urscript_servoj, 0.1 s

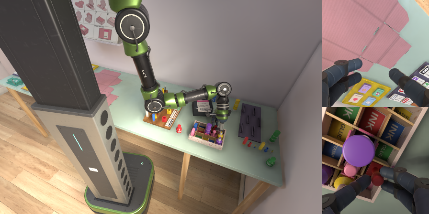R joints 75 4 101 -34 -100 -100, 140 -626 62, 10 2 -99, 95 30 11, 13, tips 0 -15 145, 12 15 146, -12 15 146. L joints 18 -8 131 -50 -101 -108, 378 428 194, 17 23 -96, -28 94 17, 39, tips 0 29 145, 12 -27 146, -12 -27 146. Torso joints 651. Base. Camera -541 -443 792, 73 15 -67, 19 -98 -1
servoj([1.3112, 0.0641, 1.7644, -0.6019, -1.7511, -1.7491]) # right
rq_move(229) # right
set_thumb([0.000, -0.015, 0.145]) # right
set_index([0.012, 0.015, 0.146]) # right
set_middle([-0.012, 0.015, 0.146]) # right
servoj([0.3145, -0.1324, 2.2943, -0.8787, -1.7585, -1.8902]) # left
rq_move(176) # left
set_thumb([0.000, 0.029, 0.145]) # left
set_index([0.012, -0.027, 0.146]) # left
set_middle([-0.012, -0.027, 0.146]) # left
set_torso([0.651])
set_base([0.000, 0.000, 0.0000])

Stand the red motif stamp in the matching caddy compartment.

rq_move(215) # right
set_thumb([0.000, -0.019, 0.145]) # right
set_index([0.012, 0.017, 0.146]) # right
set_middle([-0.012, 0.018, 0.146]) # right
set_index([0.012, -0.028, 0.146]) # left
set_middle([-0.012, -0.028, 0.146]) # left
set_base([0.000, 0.000, 0.0002])
